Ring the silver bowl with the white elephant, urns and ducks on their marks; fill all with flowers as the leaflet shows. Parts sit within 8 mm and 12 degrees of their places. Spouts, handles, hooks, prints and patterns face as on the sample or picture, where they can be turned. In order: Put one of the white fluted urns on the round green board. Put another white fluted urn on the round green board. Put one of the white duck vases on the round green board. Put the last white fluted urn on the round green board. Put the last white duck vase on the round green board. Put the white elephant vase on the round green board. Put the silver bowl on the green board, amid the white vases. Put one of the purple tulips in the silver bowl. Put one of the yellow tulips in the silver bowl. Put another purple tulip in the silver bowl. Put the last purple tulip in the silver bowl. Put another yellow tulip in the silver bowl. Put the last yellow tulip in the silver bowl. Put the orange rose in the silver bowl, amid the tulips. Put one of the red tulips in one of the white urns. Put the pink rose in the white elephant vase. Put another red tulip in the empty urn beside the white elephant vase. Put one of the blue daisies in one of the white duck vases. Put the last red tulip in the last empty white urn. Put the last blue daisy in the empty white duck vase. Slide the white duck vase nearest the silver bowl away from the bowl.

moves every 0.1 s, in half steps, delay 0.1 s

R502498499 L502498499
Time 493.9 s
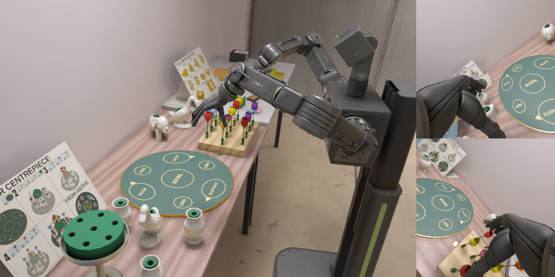C528 R542643626500600500401500516081t513490603i518589604m503590605r489590602l476588586e620602676 L503632528500600500599500485081t513510603i518411604m503410605r489410602l476412586e568593460

hold
Li501500500r500509501l500502501
Lm501500500r500536496l502520506
Li502500500m502500500r502553473l505545497
Lr502543457l506551473
Lr502519463l503531461
Ll501510471
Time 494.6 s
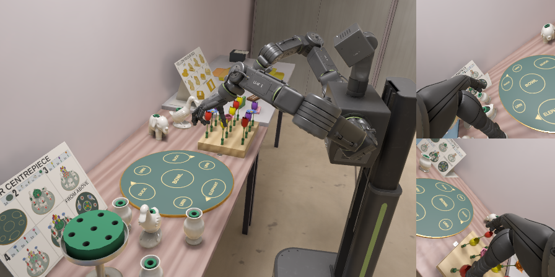C528 R542643626500600500401500516081t513490603i518589604m503590605r489590602l476588586e620601676 L503632528500600500599500485081t513510603i520411604m505410605r491464577l481458582e568593460

Ll500500487
Li500501500r500500496l501500495
R505500509500496500500 L497498484500496500500t500499500i500503501m500501500
R507500523500488500500 L487498462500490500500t500486503i500509502m500507501r500500497l501500498
R513502544500478500500 L473498429500482500500t500498501i500502501m500503500
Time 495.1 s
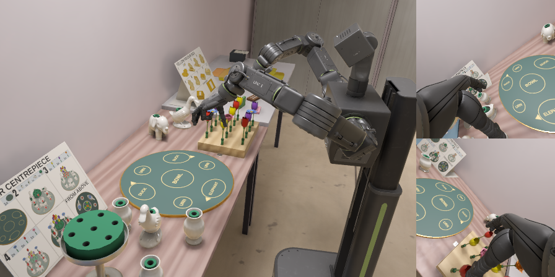C528 R542643627500600500401500516081t513490603i518589604m503590605r489590602l476588586e620602676 L503632527500600500599500485081t513510603i520412605m505411605r491467557l482468551e568593460

R517506564501468502500e548580534 L461498401500474500500t500500501m500502500
R519514578501462502500 L452504381501468502500
R518524584500458500500 L450512373501464502500e516522468
R518534584500456500500 L449524369498464501500
R520542582502454499500 L449532369498462501500
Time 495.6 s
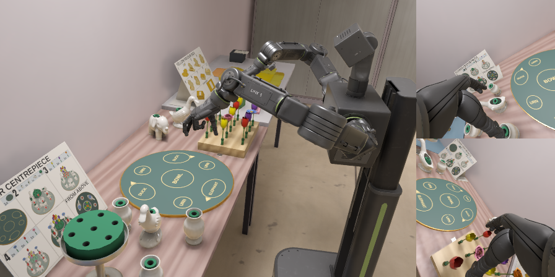C528 R544645639500600500400500494081t513490603i518589604m503590605r489590602l476588586e629617682 L494633509500600501600500502080t513507604i520414605m505414606r491467555l482468550e570597454

R519548580502454501500 L447542370498464501500
R518554576502456501500 L448550372498462501500e497530484
R517560572502456499500 L451558375498464501500e495528489
R516564570502456499500 L452564379498464501500e490526495
R515566566502454499500 L453570382501464502500e484532496
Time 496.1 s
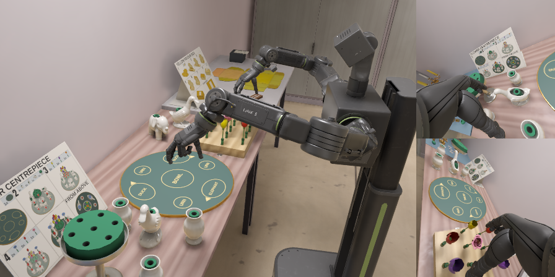C528 R548655655500600500407500463081t513490603i518589604m503590605r489590602l476588586e638631684 L483641483500600500596500528080t513507604i520414606m505414606r491467555l482468550e571603449

R514568563501456502500 L453574382499462502500e477544499
R513564552501460502500 L454580386499462502500
R510554541502466501500 L457584388498462501500
R508538527502476499500 L458590393498464501500e461552518
R505520515 L459594397498464501500e457556525
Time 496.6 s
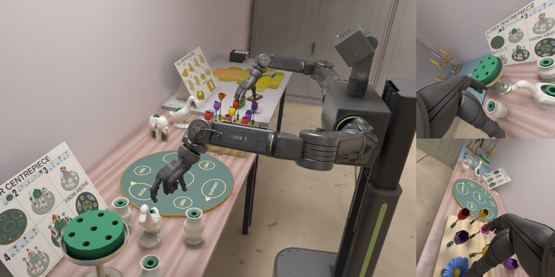C528 R550669668500600500422500437081t513490603i518589604m503590605r489590602l476588586e641634684 L473657459500600500586499552080t513507604i520414606m505414606r491467555l482468550e567611449

L462602405499464502500
L466608412499462502500
L472604427499466502500
L477592444499470502500
L486566467499480502500
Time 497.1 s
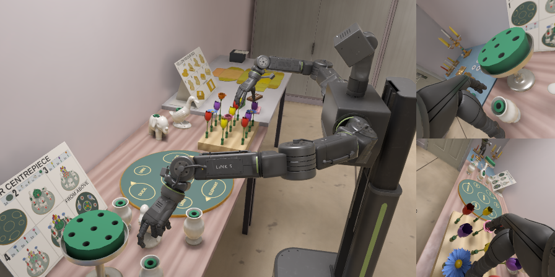C528 R551671670500600500426500433081t513490603i518589604m503590605r489590602l476588586e640634684 L465677440501600501570499572080t513507604i520414606m505414606r491467555l482468550e557623456

L493538483
hold
hold
hold
hold
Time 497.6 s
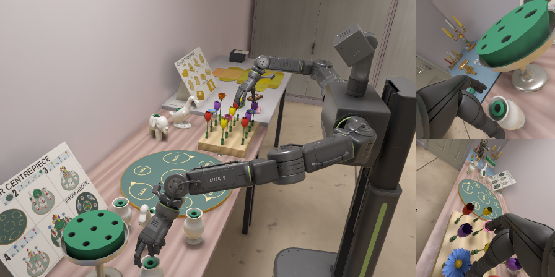C528 R551671670500600500426500433081t513490603i518589604m503590605r489590602l476588586e640634684 L463686436500600500563500578080t513507604i520414606m505414606r491467555l482468550e553629460

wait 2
R504498499 L504498501
L506496500
hold
L504498499
hold
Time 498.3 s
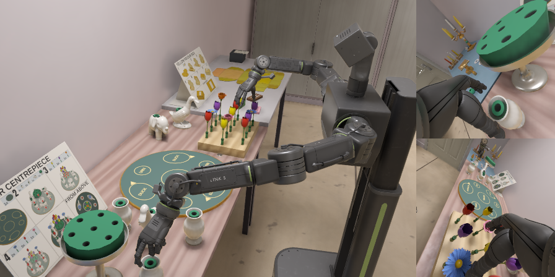C528 R551671669500600500426500433081t513490603i518589604m503590605r489590602l476588586e640634684 L463686436500600500563500578080t513507604i520414606m505414606r491467555l482468550e554629460

hold
L502504499i500499500
L501532502t500495500i500503500m500504500
L499560502500498500500i500503500
L499574502t500495500i500502500m500504500
L499568502t500496500i500498499m500505500
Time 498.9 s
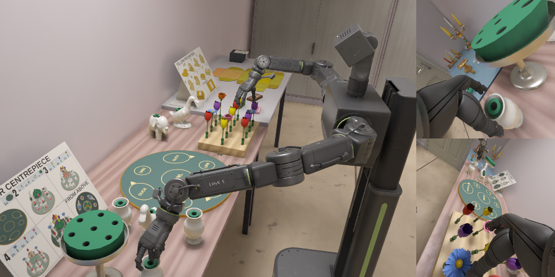C528 R551671669500600500426500433081t513490603i518589604m503590605r489590602l476588586e640634684 L463692436500600500563500578071t513502605i520420607m505418605r491467555l482468550e553631461

L500544500t500495500i500497498
L502520501500500500500i500495498m500505500
R504498499 Lt500496500i501492498m500505500
Lt500495500m500505500
Lm500505500
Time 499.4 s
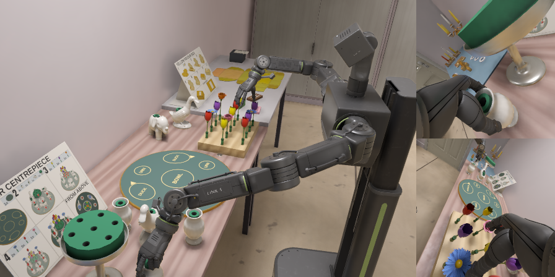C528 R551671669500600500426500433081t513490603i518589604m503590605r489590602l476588586e640634684 L463699436500600500562500578063t513496605i520417606m505425605r491467555l482468550e551637464

Lt500496500m500505500
Lt500496500m500505500
Lt500496500m500505500
Lt500496500m500505500
Lt500496500m500505500
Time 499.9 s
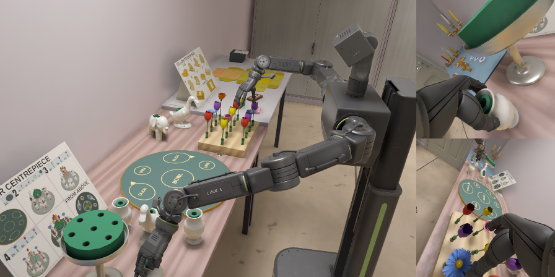C528 R551671669500600500426500433081t513490603i518589604m503590605r489590602l476588586e640634684 L463699436500600500562500578055t513490605i520413605m505433606r491467555l482468550e551637464

Lt500501500m500501500
Lt500495500i499503501m500503499l500499500
L504500499t500487498i499507502m500506498r500500498l500499499
Lt501481497i499509502m500509497l500500498
Lt501484497r500500497l501500498
Lt500485497i500505500m500513497l501500498
Li500503500m500514497r500500498l501500498
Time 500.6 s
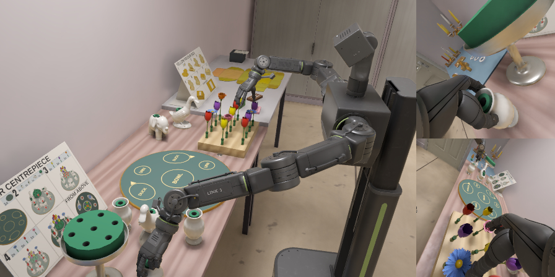C528 R551671669500600500426500433081t513490603i518589604m503590605r489590602l476588586e640634684 L463699436500600500562500578045t514485604i519422607m505432605r492467553l482467548e551637464

Lm500515497r500500498l500500498
Lr500500498l500500498
L502498499
Lr500500498l500499498
hold
L504488501500502500500
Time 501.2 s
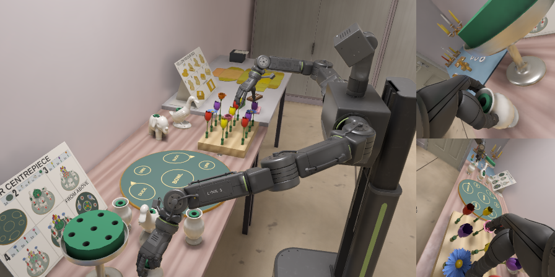C528 R551671669500600500426500433081t513490603i518589604m503590605r489590602l476588586e640634684 L463699436500600500562500578044t514485604i519425607m505433606r492467550l482466544e551637464

L507470502t499485497r500499499l500499499
L511440509500504500500
L518410520500506500500
L529390535502510499500e540426451
L541388555502516499500t499486497r500499499e549424446
